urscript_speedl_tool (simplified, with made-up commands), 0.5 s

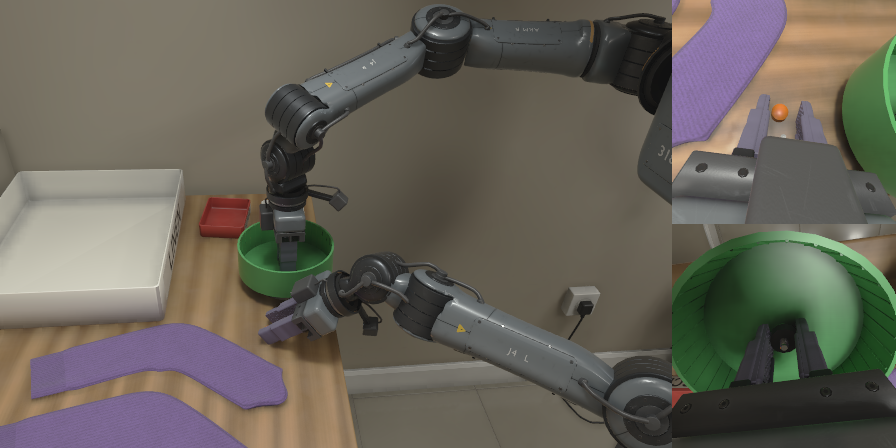R -57 609 782, -1 100 0, 20 0 -98, 26. L -68 631 639, -76 64 14, 17 -1 98, 31. Base. Camera 649, 3 56 83, 100 -5 0

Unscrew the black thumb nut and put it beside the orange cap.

right: speedl(in_tool([0.000, 0.000, 0.000, 0.00, 0.00, 0.00]), a=5)
right: rq_move(254)
left: speedl(in_tool([0.028, 0.002, -0.029, 0.00, 0.00, 0.00]), a=5)
left: rq_move(169)
set_base([0.000, 0.000, 0.000])
